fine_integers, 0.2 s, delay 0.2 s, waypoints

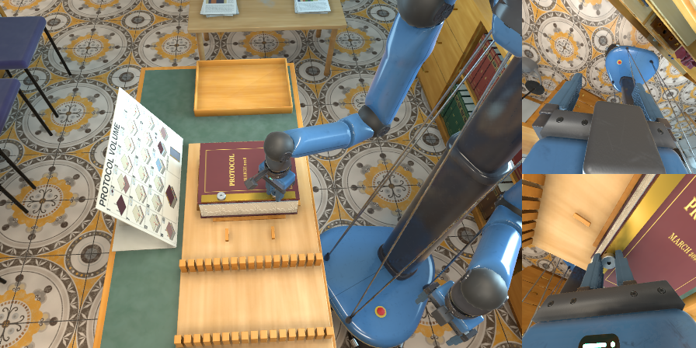R 416 -219 118, 0 0 -100, 32 -95 0, 25. L 269 281 167, 0 0 -100, 0 -100 0, 94. Base. Camera 743 282 1105, -27 -49 -83, -88 48 1
41601,-21874,11773,31003,5069,12,2457,26935,28143,16670,31407,9,17,9400,0,0,0

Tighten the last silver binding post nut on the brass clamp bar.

41588,-21859,11779,31211,3576,10,3457,26957,28149,16595,31409,9,17,9400,-26,-26,6
